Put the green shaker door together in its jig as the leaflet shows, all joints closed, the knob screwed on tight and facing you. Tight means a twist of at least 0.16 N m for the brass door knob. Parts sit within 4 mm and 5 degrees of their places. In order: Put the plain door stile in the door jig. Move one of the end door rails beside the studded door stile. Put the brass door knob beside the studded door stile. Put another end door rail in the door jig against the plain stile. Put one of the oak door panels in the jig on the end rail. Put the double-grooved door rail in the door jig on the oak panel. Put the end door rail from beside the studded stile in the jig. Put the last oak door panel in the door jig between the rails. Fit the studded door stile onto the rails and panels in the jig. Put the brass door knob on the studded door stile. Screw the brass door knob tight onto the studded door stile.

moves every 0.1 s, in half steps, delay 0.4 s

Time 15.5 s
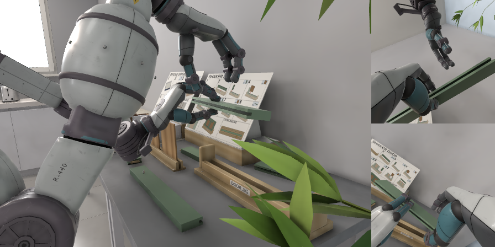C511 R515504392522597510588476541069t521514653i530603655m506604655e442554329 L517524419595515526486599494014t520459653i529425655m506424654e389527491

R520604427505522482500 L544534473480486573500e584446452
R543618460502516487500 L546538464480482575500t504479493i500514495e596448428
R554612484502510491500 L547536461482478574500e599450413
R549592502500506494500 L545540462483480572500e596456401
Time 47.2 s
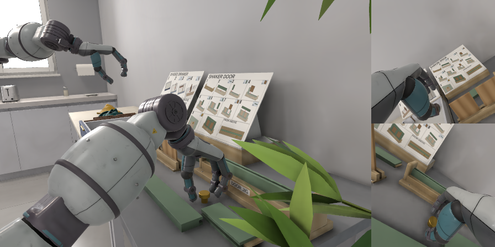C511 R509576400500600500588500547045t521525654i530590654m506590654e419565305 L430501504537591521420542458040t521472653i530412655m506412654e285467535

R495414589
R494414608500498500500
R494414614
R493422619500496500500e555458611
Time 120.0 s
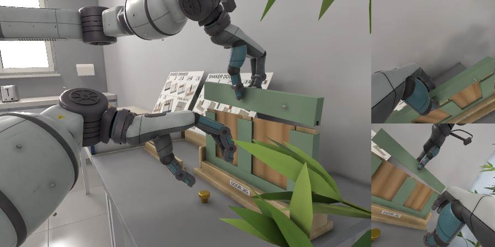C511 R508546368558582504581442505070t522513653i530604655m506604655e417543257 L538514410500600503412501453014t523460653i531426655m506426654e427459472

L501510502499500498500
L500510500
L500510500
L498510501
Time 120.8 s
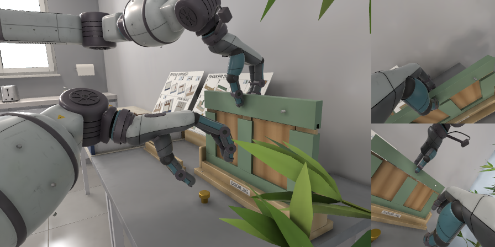C511 R508546368558582504581442505070t522513653i530604655m506604655e417543257 L538519410503600501412503453014t523460653i531426655m506425654e426462474

hold
hold
hold
hold
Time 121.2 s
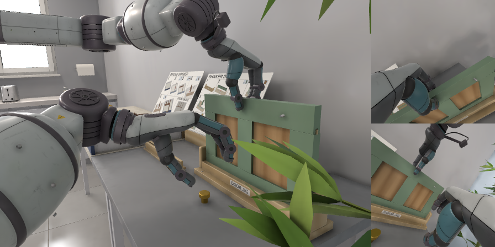C511 R508546368558582504581442505070t522513653i530604655m506604655e417543257 L538521411504600499412503453014t522460653i531426655m506425654e425464476

Ri500501500m500499500
Rt500495501i499507501m500487495
Rt500485501i496516501m501468480 Li498517494m500507497
Rt500483500i493518499m502459458
Rt500482498i494514498m502467447
Rt500487497i496510497
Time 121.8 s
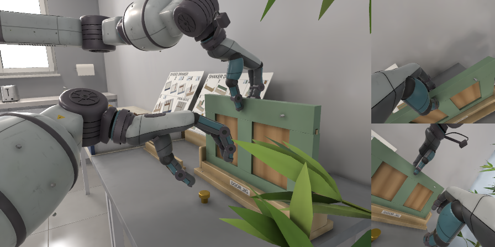C511 R508546368558582504581442505070t522513653i530604655m506604655e417543257 L538521410504600499412503453014t522460653i531426655m506425654e425464476

Rt500492498
Rm500499495
hold
hold
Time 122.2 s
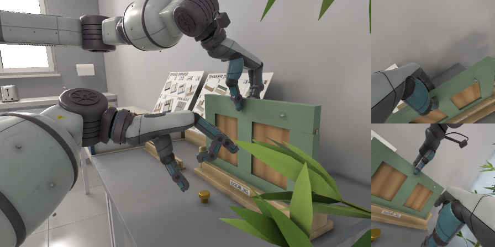C511 R508546368558582504581442504076t522494654i523624655m508559611e417543257 L538521410504600499412503453014t522460653i529426655m506425654e425464476

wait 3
R502512522500508513500t500510502i500496501
R506528548497514526500t500513502i500493501
R509546581496512543500t500514501i500491500e553556632
R508556598492502552500t500512500i500494499e563540638
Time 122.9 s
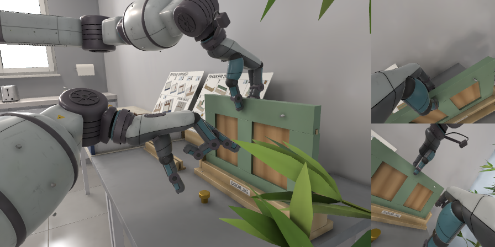C511 R508546368558582504581442504083t521487652i522625654m508554593e417543257 L538521410504600499412503453014t522460653i529426655m506425654e425464476

R508554598491478555500t500511500
R506548586491456548500t500510500i500495499
R506540565495444539500t500511500i500493499
R506532548499444532500t500510500i500490500
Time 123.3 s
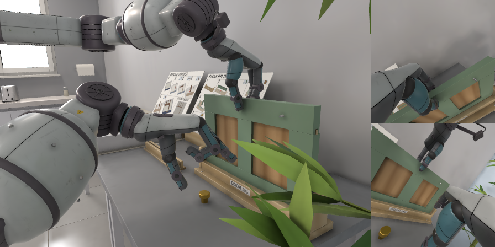C511 R508549373548588500588452500068t522497653i522617656m508554593e422551272 L538521410504600499412503453014t522460653i529426655m506425654e425464476

R504522534500454523500t500510500i500490500
R503514526503468516500t500509500i500489500
R502508514503482510500t500507500i500489500
Rt500501500i500497500
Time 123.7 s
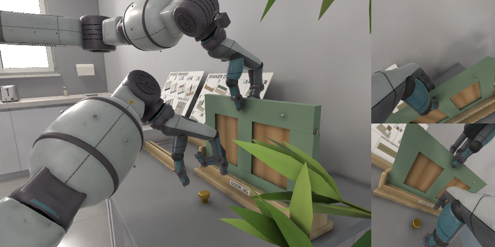C511 R508562393513599499596488524048t522512653i522608655m508554593e434551287 L538521410504600499412503453014t522460653i529426655m506425654e425464476

Rt501510498i501489498m501500497
Rt499500500i500498500m500501500
Rt500503500i500496500
Rt500511498i501488498m500500498
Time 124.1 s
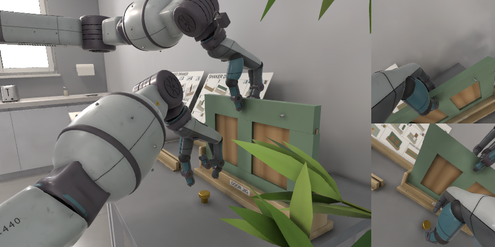C511 R508565399500600500588500547030t522524653i522595655m508554593e439548287 L538521410504600499412503453014t522460653i529426655m506425654e425464476

Rt500499500i500501500m500500501
hold
hold
R501518502t500495501i499504501
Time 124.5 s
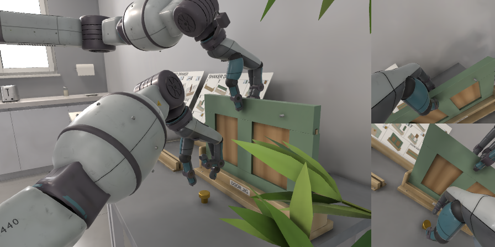C511 R508565399500600500588500547024t522528653i522589654m508554592e439547287 L538521410504600499412503453014t522460653i529426655m506425654e425464476

R502534501t500496500i499503500
R501544502t500497500
R502538499
R500536500
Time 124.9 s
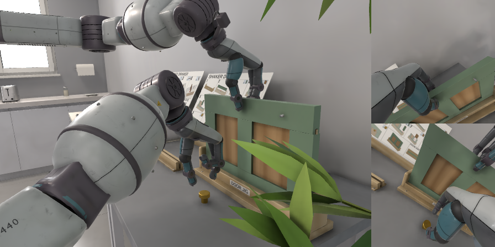C511 R508565399500600501588500547024t521527653i522590654m508554593e439547287 L538521410504600499412503453014t522460653i529426655m506425654e425464476

R500532500
R501520502
R500508500
hold
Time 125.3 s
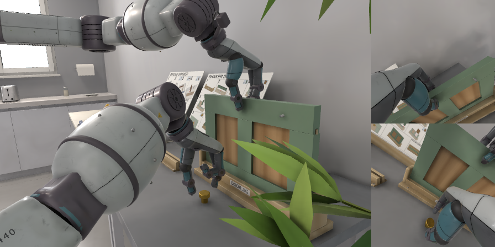C511 R508572399500600500588500547029t521524653i522593654m508554593e436549287 L538521410504600499412503453014t522460653i529426655m506425654e425464476

Rt500502500i500499500 Lt502477492m500506498
Rt500505500i500496500
Rt500505500
Rt500504500i500496500
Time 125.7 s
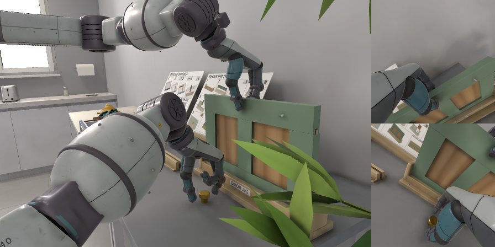C511 R508577399500600501588500547030t521523653i522593654m508554593e435550286 L538521410504600499412503453014t522460653i529426655m506425654e425464476

Rt500504500i500496500
Ri500496500
Rt500504500i500496500
Rt500504500i501496500
Rt500504500i501496500
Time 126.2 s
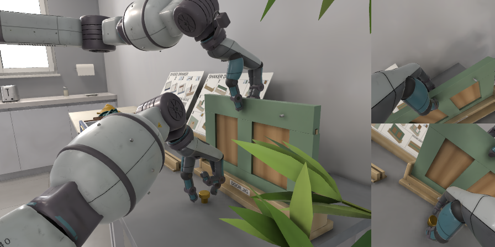C511 R508577399500600501588500547023t521528653i522589654m508554593e434550286 L538521410504600499412503453014t521460653i529426655m506425654e425464476

Rt500504500i501496500
Rt500504500i500496500
Rt500499500i499500500
Rt500504499i500496499m500500499
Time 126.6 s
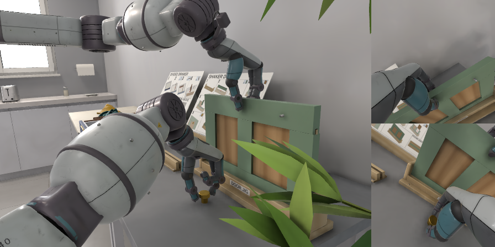C511 R508577399500600501588500547016t521533653i523585655m508554593e434550286 L538521410504600499412503453014t521460653i529426655m506425654e425464476

Rt500510497i501490497m500499496
Rt501514496i502487496
Ri502488497m500500496
Ri502488497m500500496
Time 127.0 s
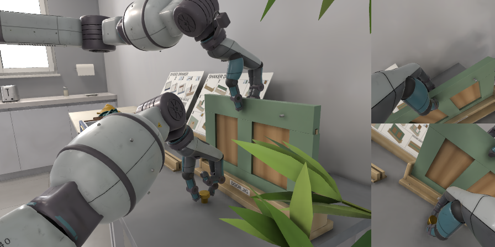C511 R508577399500600501588500547013t521535653i523582655m508554593e434550286 L538521410504600499412503453014t521460653i529426655m506425654e425464476

Rm500500496
Rm500500496
Rm500500496
R500484500
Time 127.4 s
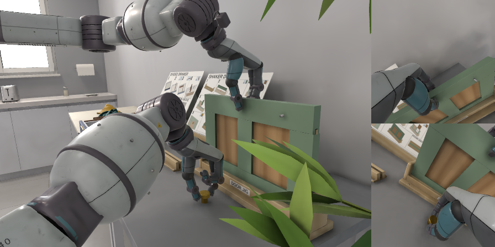C511 R508577399500600501588500547010t521537653i523581654m508554588e434550286 L538521410504600499412503453014t521460653i529426655m506425654e425464476

R500458500m500500496e518486497
R503432495507508496500
R506418486516520491500
R509424474527534486500m500502498
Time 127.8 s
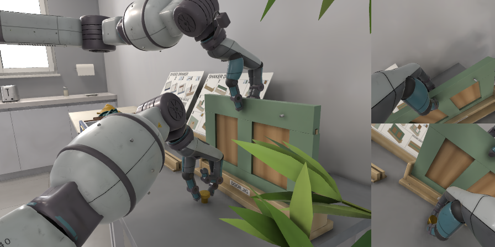C511 R508577399500600501588500547010t521537653i523581654m509554584e434550286 L538521410504600499412503453014t521460653i529426655m506425654e425464476

R513440467536548479500
R515458464541556476500
R515464464544560473500
R515464464543560471500
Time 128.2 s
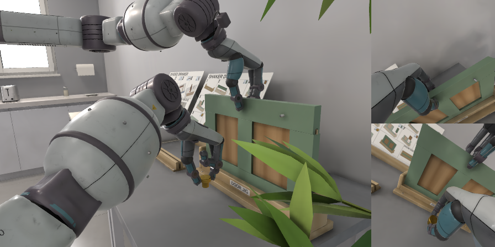C511 R509563398505600508592493539010t521537653i523581654m509554580e436549285 L538521410504600499412503453014t521460653i529426655m506425654e425464476

R513466465543560471500e396566549
R514464463545558470500e397560561
R518464461549556469500e397556570
R519460459553550468500e400548573
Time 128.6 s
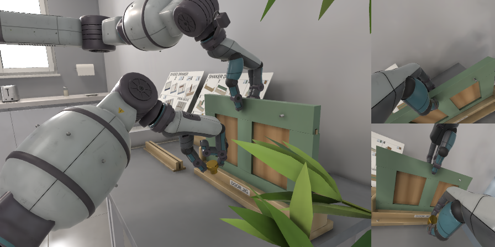C511 R513553391527591530596472497011t521537653i523581654m509556578e421558284 L538521410504600499412503453014t521460653i529426655m506425654e425464476

R523456456559542466500e405540574
R526454453563534465500e416530562
R527454450564528462500e443518531
R531450449562522457500e468506505
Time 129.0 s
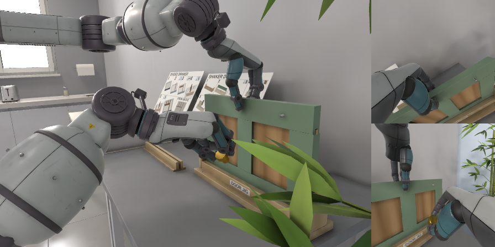C511 R518544384557571541580464451011t521537653i523581654m509556578e401570295 L538521410504600499412503453014t521460653i529426655m506425654e425464476

R537448449556516450500e481504508
R540458465528510446500e488504516
R536478487485504448500e504500499
R531492507449500453500e522490469
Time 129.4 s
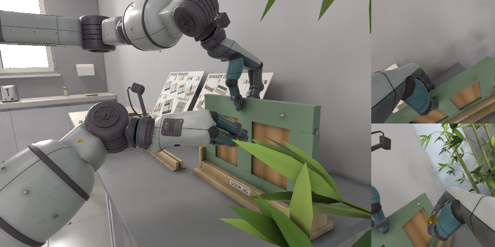C511 R524533375580535549558476422011t521537652i523581654m509556578e386576305 L538521410504600499412503453014t521460653i529426655m506425654e425464475

R529500514434498459500e539482441
R525500515435498463500e550474429
R522502512440498467500e555468424
R523502514455498474500
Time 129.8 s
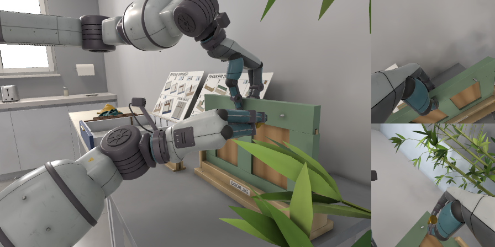C511 R531524369588501548545465418011t521537652i523581654m509556578e384576305 L538521410504600499412503453014t521460653i529426655m506425654e425464475

R528502517470498482500
R525502515485500490500
R515500508
R505500503498500501500
